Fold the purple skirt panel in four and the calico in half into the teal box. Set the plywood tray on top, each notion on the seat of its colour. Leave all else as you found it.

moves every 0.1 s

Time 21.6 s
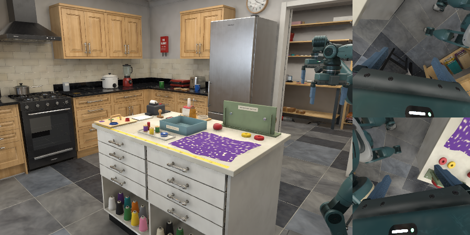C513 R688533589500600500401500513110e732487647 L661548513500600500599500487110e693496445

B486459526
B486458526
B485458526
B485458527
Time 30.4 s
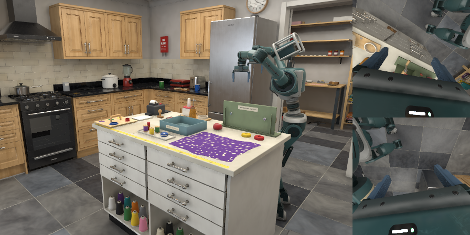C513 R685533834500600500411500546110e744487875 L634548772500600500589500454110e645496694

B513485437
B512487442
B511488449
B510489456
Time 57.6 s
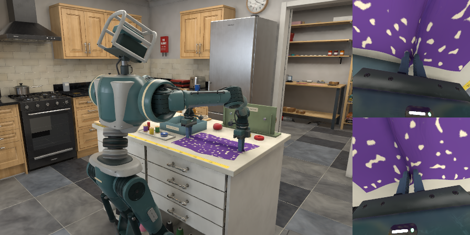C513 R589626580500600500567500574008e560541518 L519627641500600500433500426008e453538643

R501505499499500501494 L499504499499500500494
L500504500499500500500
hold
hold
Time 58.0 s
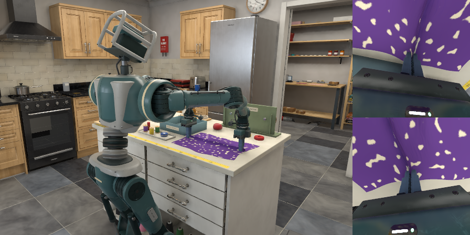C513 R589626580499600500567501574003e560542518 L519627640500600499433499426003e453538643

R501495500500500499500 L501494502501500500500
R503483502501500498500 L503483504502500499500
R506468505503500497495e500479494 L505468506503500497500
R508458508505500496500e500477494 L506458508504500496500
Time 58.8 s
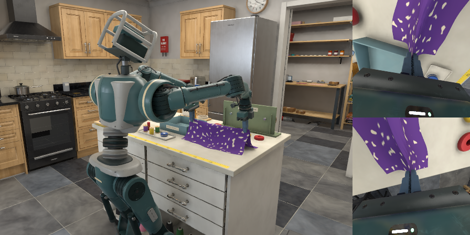C513 R596600587510599511566485574002e559529515 L526601648510599511434515426003e449523643

R522453525510500491500 L522453525509500491500
R523453525510500491500 L523454524509500491500
R523453525509500491500 L522454524509500492500
R521459523509500492500 L520459523509500492500
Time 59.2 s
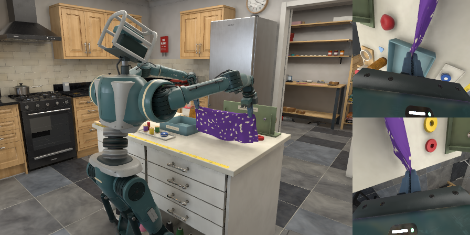C513 R606578599523594525562465570002e557524519 L536579660524594525438535430003e449516639

R515477517507500494500 L515477517507500494500
R507498508504500496500 L508497508504500496500
R496516496 L496515496
R487524484 L486524485500500500500
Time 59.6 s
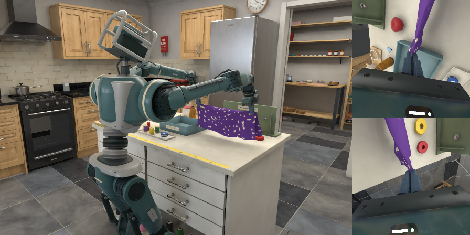C513 R608579600528591530561459568002e557524519 L538580661528591530439541432003e449515639

R478523474e505496465 L477524475
R472521468 L471522469
R469520465 L468520466
R469520465499500501500 L468521466e486493506
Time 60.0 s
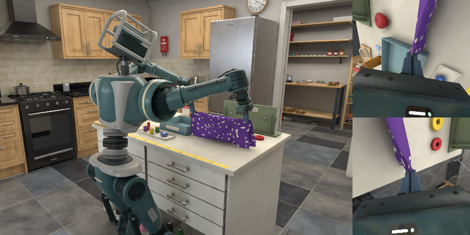C513 R596587587528591530561459568002e559522503 L526588648529591530439541432003e443510642

R470521466e501511461 L469520467e488496505
R470520466e499515461 L469520466
R470520465 L469520466
R470519465 L469520466
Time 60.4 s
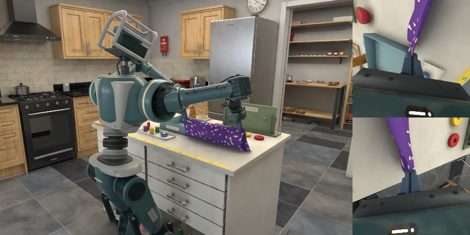C513 R583595573528591530561459568002e558527487 L513597634529591530439541432003e439508643

R471521467500500500500e494520464 L470521468
R473522468 L471522469
R475524470501500499500 L474524471501500500500e507513503
R476525473502500499500 L476525474502499499500e510521505
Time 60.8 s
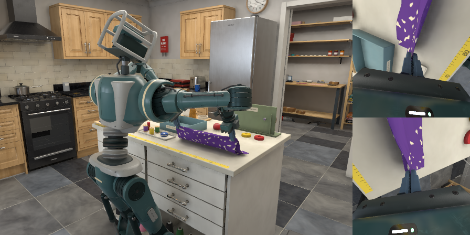C513 R571605560529591531560458568002e555535472 L502606621529591531439542433003e440509642

R479527476502500498500e490519475 L478527477503499498500
R481528477502500497500 L480527479503500498500
R482529477503500497500 L481528479503500498500
R482527480503500497500 L482527481503500497500
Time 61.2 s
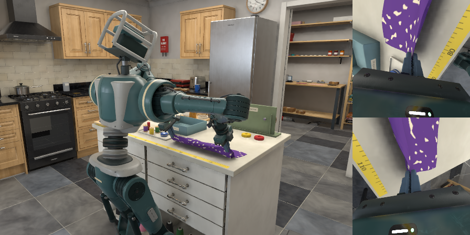C513 R563616551532588535559453566002e550542462 L494618612533588534441547434003e447518642

R486522484502500498500 L485523485503500498500
R491516489502500499527 L490516490502500499527
R495508493 L495508495
R498503498
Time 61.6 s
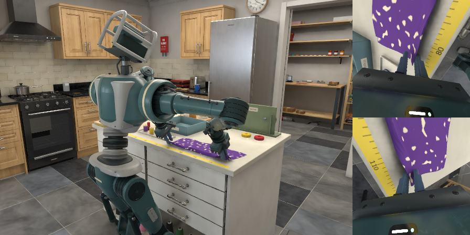C513 R560622547534587537558450564018e547544458 L490623608534587537442550436022e452525640

hold
L500500500
R500500500
R498500498499500500500 L498500498499500501500
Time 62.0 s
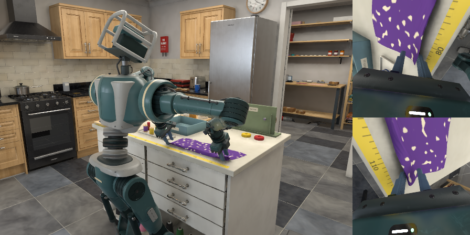C513 R560622547534587537558450565029e547544458 L490623608534587536442550435030e452525640

R491500489494500504500 L491500490495500505500
R484498481490500509500 L484498482490500509500e494493503
R486487484487500512500 L485487483487500512500e486482505
R493475492486501513500 L491476490486500513500
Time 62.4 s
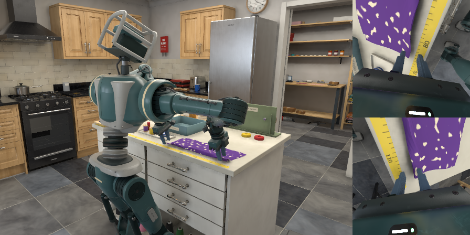C513 R555619541522595523563468571029e546544457 L485620602522595524436532430030e450522642

R502467504485502514500 L502468500485501514500
R506465513485505515530 L510466505486505514530
R507472523489515512500 L515472501490514511500
R505483529494525507500 L516483495495524508500
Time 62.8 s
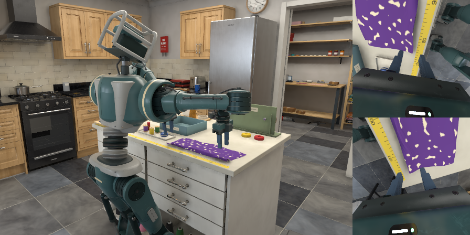C513 R557607545506600506573491567045e553538469 L488608603507599507427510433040e440514645

R503491532496531503500 L517491490499531505500
R502494533497534502500 L517494489501535503500
R502495534498535501500 L517495488502536501500e514501491
R502495534499535501500 L517494488502535501500e514501490
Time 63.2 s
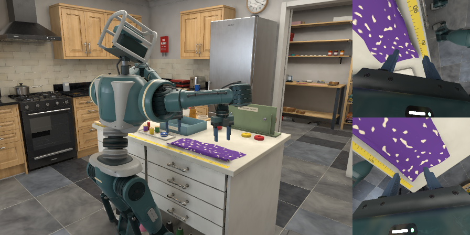C513 R558604559503600498596498527059e559534487 L495605599505600505404506474060e445515643

R501495533499535501500 L517494488502535502500e514503491
R501495534498535501500 L518495488501535502500e514505491
R500495535498534501500 L519496487501534501500
R498496537499532501500 L521496485501532501500
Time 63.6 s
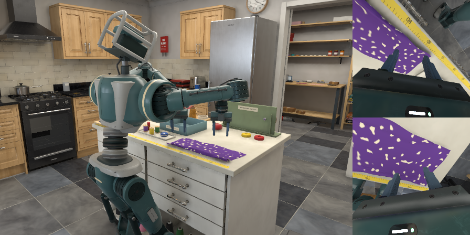C513 R558601575498600494596500471059e560532503 L504602593505600505404503529060e451517639

R494497540499528501500 L526497482501528501500
R490499544499524501500 L531499479501524501500
R485501548499520500500 L536501475501520501500
R482502549500516500500 L538502474501517501500
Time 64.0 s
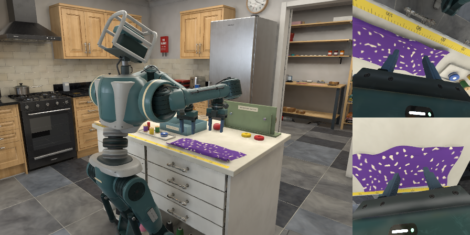C513 R553601594495600493581500441059e558532522 L517602583504600505419501559060e461522630

R483502540500512500500 L532501477501513500500
R488501528500508500500 L522501484500508500500
R494500515500504500500 L511501492500504499500
R498500505
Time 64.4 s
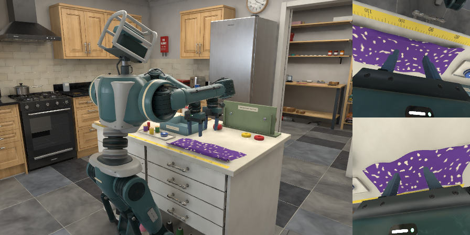C513 R549601605494600493574500433059e554534535 L525603578505600505426500567060e468526622

L501500500
hold
hold
hold
R507519496500502500495 L502518496500502500500
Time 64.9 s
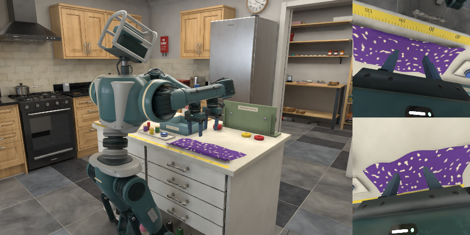C513 R549601604494600493575500433059e554534534 L525603578505600505426501567060e468526622

R513538493500504500500 L504537492500504501500e510520490
R512547493500504500500 L504545493500504501500e511522488
R506542496 L502541497e508520491
R500534499 L500534499e505520495
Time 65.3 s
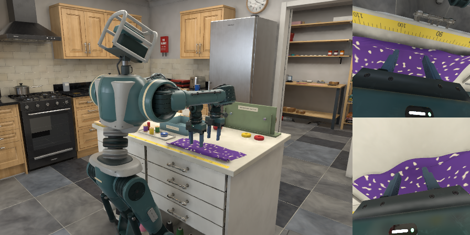C513 R553618602493600494571500430054e555542534 L526619575504600505429500570060e472534618

R499527500500500499500 L500527500e504518496
R501521500 L500520500e502514498
R500516499e498507505 L499516499e501515499
R501511499e499502503 L499515498e501513501
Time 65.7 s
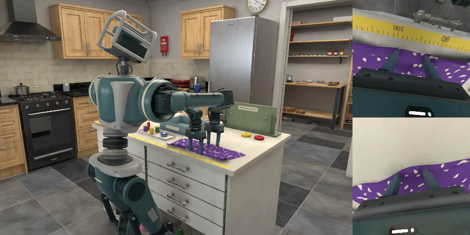C513 R553626602494600494571500430054e554546535 L526627575505600505429500570060e473540617

L500508501500501500500e500507501
hold
hold
R500509499498500500490 L500507501500500500490
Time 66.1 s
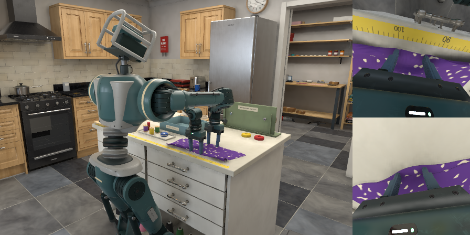C513 R553626602494600495571501430054e554545535 L526627575505600505429500570060e473541617

R500508499498500500490 L500506501500500500490
R501507499498500500490 L500506501500500501490
R502507498499500500490 L500506501500500501490
R501507498499500500490 L500505501500500500490
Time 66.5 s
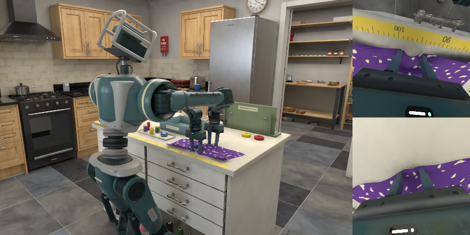C513 R553626602494600494571500430036e554545536 L526627575505600505429500570042e473541617

R500507498499500500490 L500505501500500500490
R500506499499500500490 L500505501500500500490
R501506499499500500490 L500505500500500500490
R501506499499500500490 L500504500500500500490
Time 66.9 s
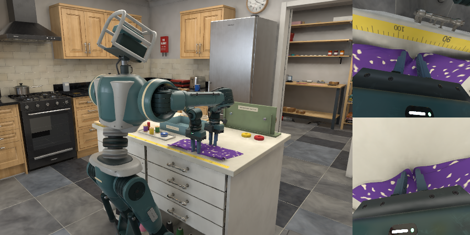C513 R553625602494600494571500430018e554545536 L526627575505600505429500570023e473541617

R501505500500500500491 L499504500500500501490
R501505500500500500492 L499504500499500501490
R501505499500501500495 L500504500499500500493
L500504500500500500494
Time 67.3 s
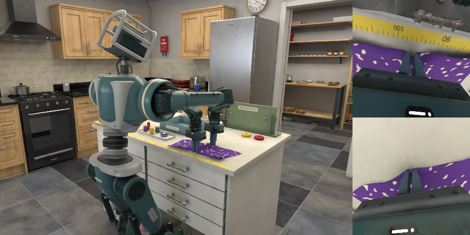C513 R553626602494600494571500430005e554545536 L526627575505600505429500570005e472541618

hold
L500503499500500500495
hold
hold
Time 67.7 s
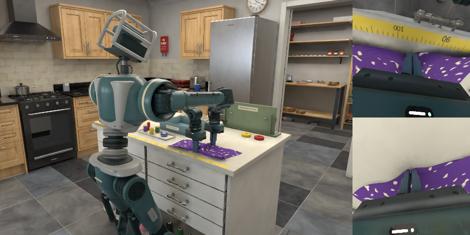C513 R553626602494600494571500429005e554545536 L526627575505600506429499570002e473541617

R501496499 L500495500
R501487499 L500486500
R501474501 L501474500
R499467501 L500468499
